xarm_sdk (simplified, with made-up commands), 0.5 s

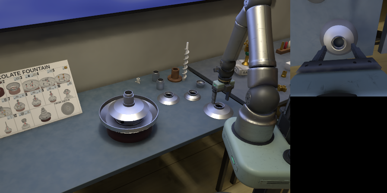R 65 -385 73, 1 0 -100, -91 -41 -1, 82. Base. Camera 476 828 874, 0 -84 -54, -100 -1 1
arm.set_servo_cartesian([65.2, -384.6, 73.0, -179.7, -0.2, -65.7])
arm.set_gripper_position(633)
base.move(0.0, 0.0, 0.0)

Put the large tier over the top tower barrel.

arm.set_servo_cartesian([66.3, -385.3, 55.9, -180.1, 0.4, -66.2])
